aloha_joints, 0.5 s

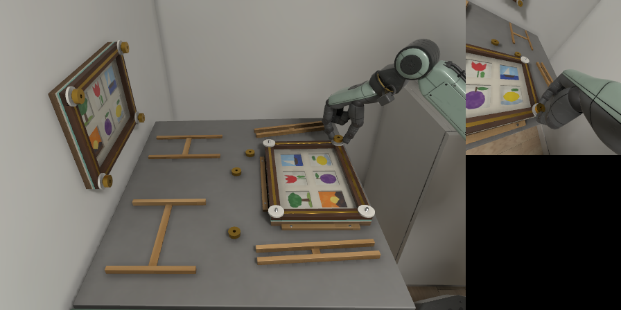R joints -7 3 122 -1 -87 1, 567 80 832, 3 0 -100, 99 11 3, 8, tips 15 37 149, 24 74 150, 8 54 84, -13 50 75. Torso joints 583. Base. Camera 186 765 1306, 63 -52 -58, -66 -75 -4
[-0.128, 0.061, 2.123, -0.010, -1.511, 0.011, 0.07, 0.015, 0.037, 0.149, 0.024, 0.074, 0.150, 0.008, 0.054, 0.084, -0.013, 0.050, 0.075, 0.583, 0.000, 0.000, 0.000]

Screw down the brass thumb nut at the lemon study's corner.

[-0.129, 0.061, 2.124, -0.010, -1.512, 0.013, 0.13, 0.015, 0.032, 0.148, 0.025, 0.079, 0.150, 0.008, 0.054, 0.083, -0.013, 0.050, 0.075, 0.583, 0.000, 0.000, 0.000]
